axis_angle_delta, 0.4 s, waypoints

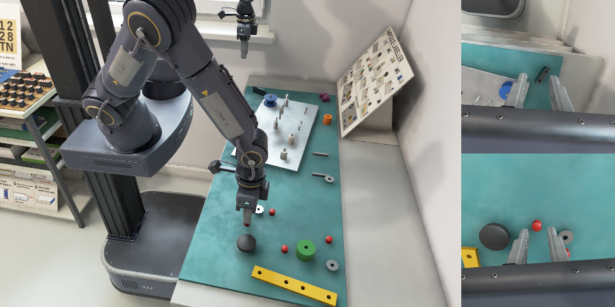R 421 -308 52, 0 0 -100, 4 100 0, 27. L 321 357 190, -1 0 -100, 0 100 0, 32. Base. Camera 461 -833 714, -12 74 -66, 99 16 0

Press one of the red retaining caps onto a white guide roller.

right position: -0.2 -0.2 -2.0; rotation: -0.57 -0.82 0.02 0.1
left position: 0.1 0.0 0.0; rotation: 0.87 -0.48 0.01 0.1
base: 0.0 0.0 0.0
